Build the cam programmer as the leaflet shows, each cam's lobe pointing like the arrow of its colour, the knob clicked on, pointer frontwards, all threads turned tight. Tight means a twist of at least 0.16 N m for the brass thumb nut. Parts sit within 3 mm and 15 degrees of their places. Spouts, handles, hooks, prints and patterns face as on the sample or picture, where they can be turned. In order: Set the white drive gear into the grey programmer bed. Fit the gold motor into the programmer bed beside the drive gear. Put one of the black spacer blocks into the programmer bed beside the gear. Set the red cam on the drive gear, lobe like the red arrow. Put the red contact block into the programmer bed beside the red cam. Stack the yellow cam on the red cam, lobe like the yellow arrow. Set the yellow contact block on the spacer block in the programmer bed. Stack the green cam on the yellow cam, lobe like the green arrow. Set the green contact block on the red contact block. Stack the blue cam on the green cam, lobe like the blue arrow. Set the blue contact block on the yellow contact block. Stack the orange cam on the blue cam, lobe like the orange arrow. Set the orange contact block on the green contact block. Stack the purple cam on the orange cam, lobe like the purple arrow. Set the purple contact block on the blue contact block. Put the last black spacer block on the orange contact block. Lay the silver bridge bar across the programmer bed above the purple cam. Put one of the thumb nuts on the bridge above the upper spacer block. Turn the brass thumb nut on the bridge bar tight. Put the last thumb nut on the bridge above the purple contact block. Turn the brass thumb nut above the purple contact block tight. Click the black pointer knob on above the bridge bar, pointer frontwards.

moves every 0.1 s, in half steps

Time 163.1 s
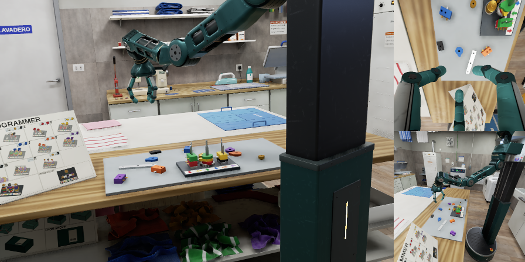C514 R445554604500600500475500403061t500461652i534519652m467519652e489508544

R500540500e500540500
R500550500e502544499
R500552500e502544499
R500544500e500542500
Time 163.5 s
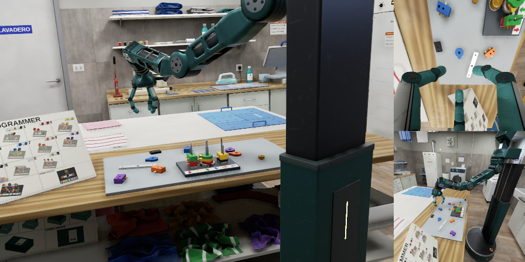C514 R445565604500600500475500403061t500461652i534519652m467519652e490518544

R500542500e500542500
R500542500e500544500
R500544500e500544500
R500544500e500544500
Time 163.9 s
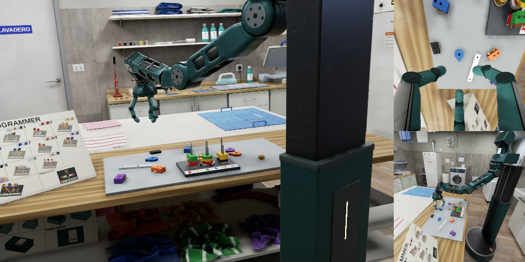C514 R445575604500600500475500403061t500461652i534519652m467519652e490527544

R500542500e500544500
R500542500e500544500
R500542500e500544500
R500542500e500544500
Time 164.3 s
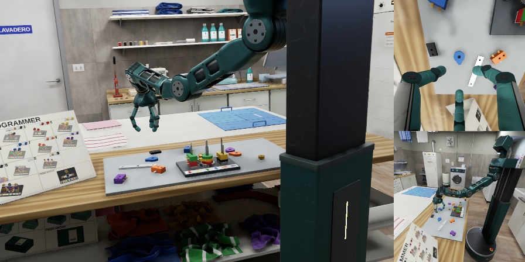C514 R445584604500600500475500403061t500461652i534519652m467519652e490537544

R500544500e500544500
R500544500e500544500
R502544499e500544500
R500542500e500542500
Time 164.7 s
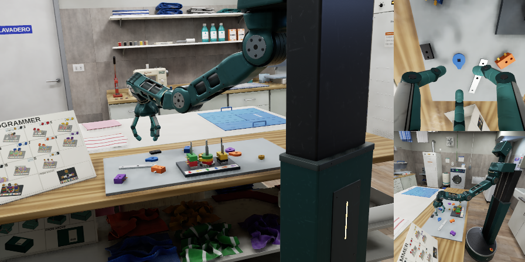C514 R445594604500600500475500403061t500461652i534519652m467519652e490547544

R500542500e500542500
R500542500e500542500
R500540500e500542500
R500536500e500542500
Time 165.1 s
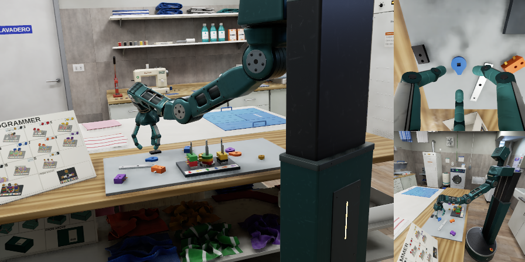C514 R445603604500600500475500403061t500461652i534519652m467519652e490556544

R500528500e498540501
R500520500e500526500
R500510500e500512500
hold
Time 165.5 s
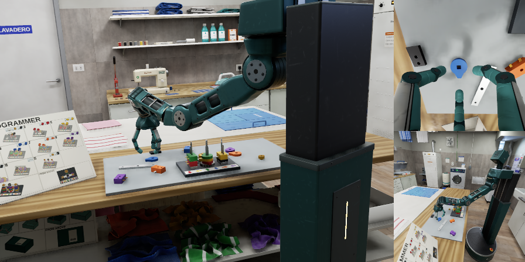C514 R445607604500600500475500403061t500461652i534519652m467519652e489562544

hold
R500504500
R501518502
R504532503
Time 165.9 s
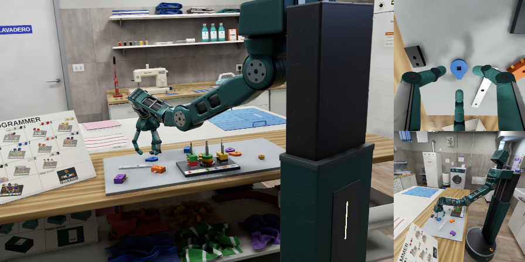C514 R445609604500600500475500403061t500461652i534519652m467519652e489562544

R503538501
R500534500t500503500i498499500m502499500
R500524500t500505500i496498500m504498500
R500514500t500505500
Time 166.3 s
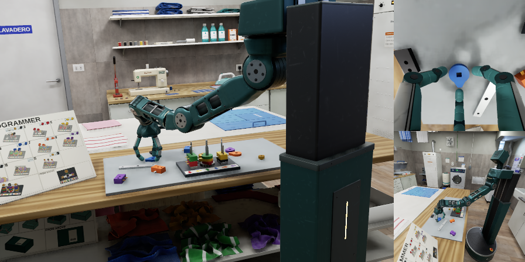C514 R445615604500600500475500403055t500465652i531518652m469518652e490564543

R500508500t500505500i496498500m504498500
R500506500t500505500i496498500m504498500
Ri496498500m504498500
Rt500504499i494497499m506497499
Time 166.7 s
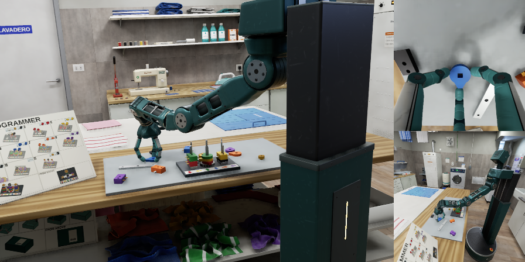C514 R445616604500600500475500403048t500470653i529517653m472516653e490564543

Rt500513495i482490493m517490493
Rt500521491i472484487m526485487
R500502500t500517493i478487490m521488490
R500494500t500514495i481489492m518490492e502494499
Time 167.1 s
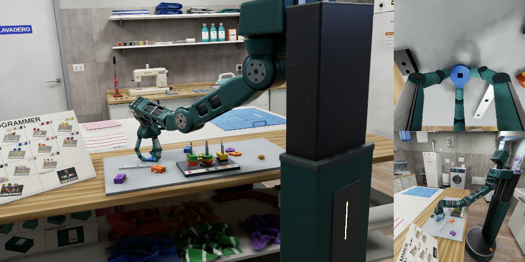C514 R445616604500600500475500403043t500471652i527516652m474515652e490564543

R500484500t500513495i483490493m516491493e500482500
R498472501t500512496i484490494m515491494e500470500
R500460500t500511496i484491494m514492494e500464500
R500450500i485491494e500458500
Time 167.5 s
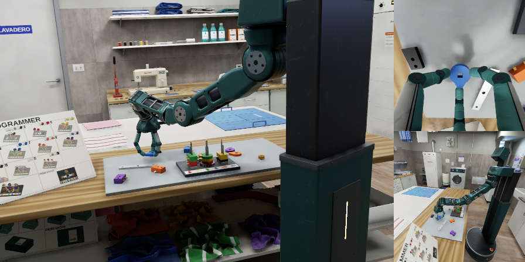C514 R445609604500600500475500403044t500471652i528516652m474515652e490558543

R500448500i485491494m513492494e500458500
R500456500m513492495e500460500
R500464500e500462500
R500464500e500462500
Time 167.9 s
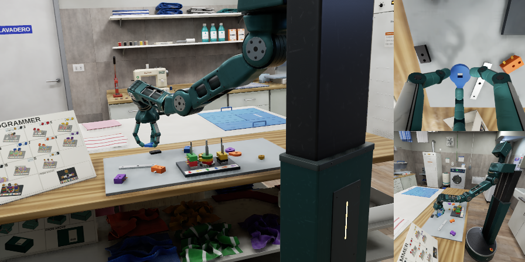C514 R445599604500600500475500403044t500471652i528516652m474515652e490549543

R500462500e500462500
R502460499e500462500
R502460499t500510497i486491495m513492495e500460500
R500460500e500458500
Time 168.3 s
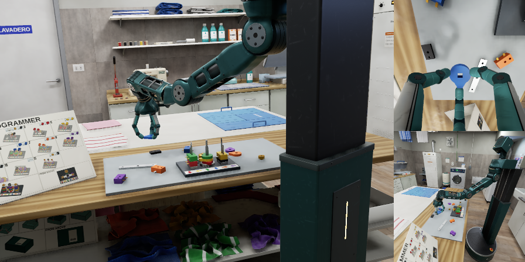C514 R445590604500600500475500403044t500471652i528516652m474515652e490541543

R500462500e500458500
R500460500i487491494m512492495e500458500
R500460500i487491495m512493495e500458500
R500458500i487491495m511493495e500460500
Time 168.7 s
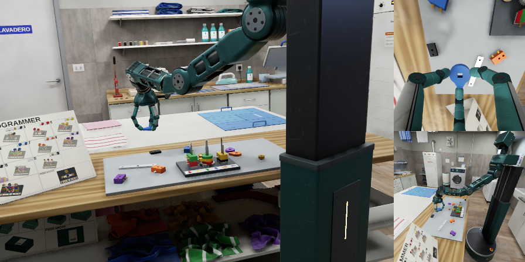C514 R445581604500600500475500403044t500471652i528516652m474515652e490531543

R500460500t500510497i488492496m511493496e500462500
R500464500i488492496m511493496e500462500
R500472500t500509497i488491495m511493496e502462499
R500484500i488491495m510493496e502474499
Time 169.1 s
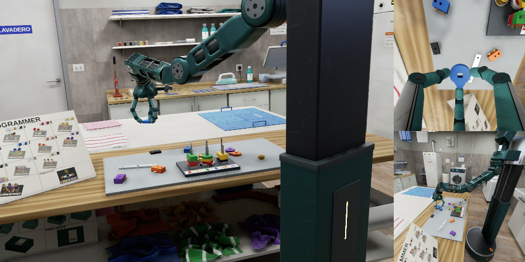C514 R445574604500600500475500403044t500471652i528516652m474515652e490523543

Rt500508497i489492496m510493496
Ri489492496m510493496
Ri489492496m510493496
Ri489492496m510493496
Rt500509497i489491495m510493496
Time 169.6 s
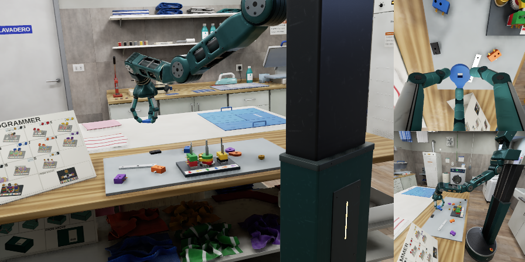C514 R445574604500600500475500403044t500471652i528516652m474515652e490522543

R503498498501504502500i488491495m510493496
R509498495504516503500i488491495m510493496
R517502490507532508500i489491496m510493496
R525504484512552516500i489491496m510493496
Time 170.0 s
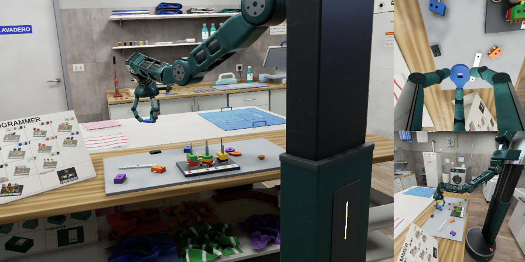C514 R447574603497600503463502407044t500471652i528516652m474515652e492525542

R532504480516566525500i489491495m510493496
R535504476520574535500i489491495m510493496
R538504474520576544500i489491495m510493496
R539504476519574549500i489491496m510492496
